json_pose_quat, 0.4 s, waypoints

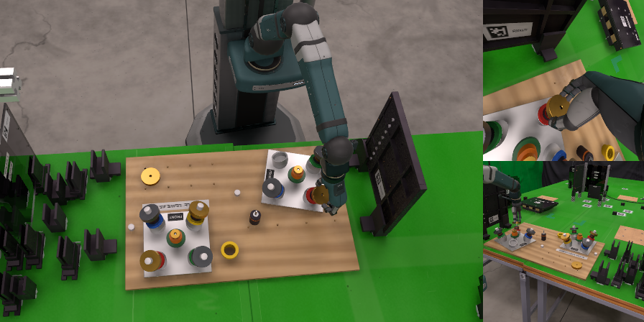R 615 39 108, -39 -16 -91, 87 24 -42, 48, tips 15 15 124, 21 78 125, 4 78 125. Base. Camera 1157 -405 1448, -46 15 -88, 22 97 6
{"arm": {"position": [0.615, 0.039, 0.108], "rotation": [0.110, -0.588, -0.779, 0.188], "gripper": 0.048, "thumb": [0.015, 0.015, 0.124], "index": [0.021, 0.078, 0.125], "middle": [0.004, 0.078, 0.125]}, "base": [0.000, 0.000, 0.000]}

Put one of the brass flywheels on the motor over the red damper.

{"arm": {"position": [0.609, 0.036, 0.097], "gripper": 0.033, "thumb": [0.016, 0.034, 0.121], "index": [0.021, 0.065, 0.123], "middle": [0.004, 0.072, 0.124]}}
